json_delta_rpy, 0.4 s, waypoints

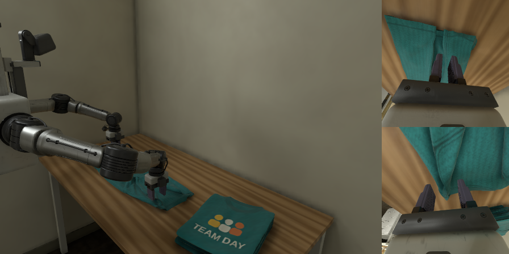R 435 -460 58, 0 0 -100, 99 -13 1, 50. L 591 64 101, 0 0 -100, 99 -13 0, 16. Base. Camera -271 -1211 690, 75 60 -29, 63 -77 3

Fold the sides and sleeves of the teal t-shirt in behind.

{"right": {"position": {"x": 1.6, "y": 3.0, "z": -23.0}, "grip": 0.45}, "left": {"position": {"x": 0.0, "y": 0.0, "z": 0.1}}}
